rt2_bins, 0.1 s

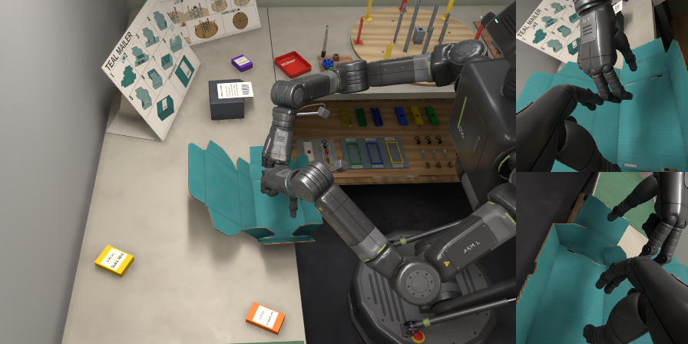R 566 -37 859, 4 1 -100, 23 97 2, 52, tips 15 13 125, 24 79 126, 6 81 126, -10 40 66, -21 39 60. L 577 75 897, 6 -5 -100, -49 87 -7, 96, tips 15 10 124, 24 -103 125, 7 -104 125, -10 -40 66, -21 -39 59. Base. Camera 704 887 1922, -5 -66 -75, -100 5 2

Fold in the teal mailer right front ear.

0 123 123 128 130 126 114 164 128 130 128 128 125 128 128 124 128 128 128 128 128 128 128 129 120 121 131 129 115 1 128 128 128 128 128 128 128 128 128 128 128 128 128 128 128 128 128 128
